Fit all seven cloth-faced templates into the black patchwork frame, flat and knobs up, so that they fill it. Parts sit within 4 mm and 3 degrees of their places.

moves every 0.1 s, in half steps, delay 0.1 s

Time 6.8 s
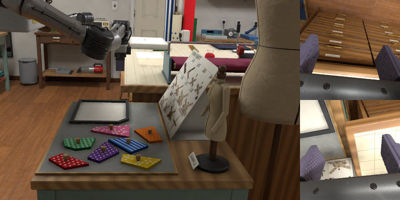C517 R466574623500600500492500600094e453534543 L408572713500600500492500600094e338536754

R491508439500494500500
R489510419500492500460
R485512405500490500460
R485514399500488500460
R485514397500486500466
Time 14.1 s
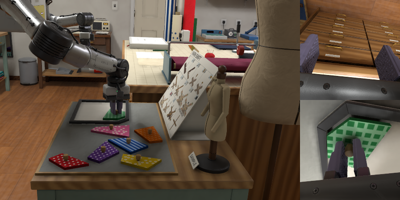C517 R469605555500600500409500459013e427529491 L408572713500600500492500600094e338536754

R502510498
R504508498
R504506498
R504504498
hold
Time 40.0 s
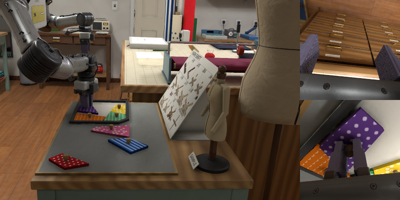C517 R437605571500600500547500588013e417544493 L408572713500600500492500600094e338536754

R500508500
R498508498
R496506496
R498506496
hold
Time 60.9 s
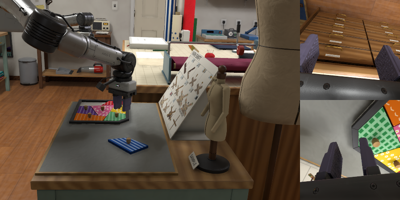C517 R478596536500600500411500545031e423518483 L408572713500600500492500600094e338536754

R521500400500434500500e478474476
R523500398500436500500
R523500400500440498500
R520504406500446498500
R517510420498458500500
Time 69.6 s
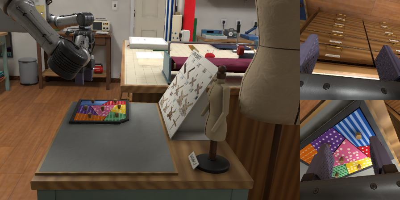C517 R428583593500600500534500594069e434545512 L408572713500600500492500600094e338536754

R478480498500500500500
R488490499
hold
hold
hold
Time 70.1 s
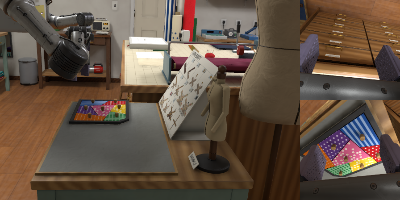C517 R424580593500600500534500594090e435545512 L408572713500600500492500600094e338536754

hold
hold
hold
hold
hold
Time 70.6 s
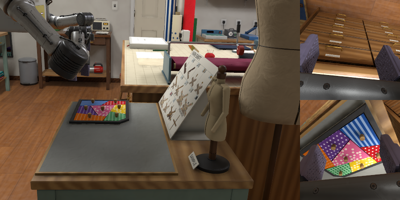C517 R424580593500600500534500594090e435545512 L408572713500600500492500600094e338536754

done
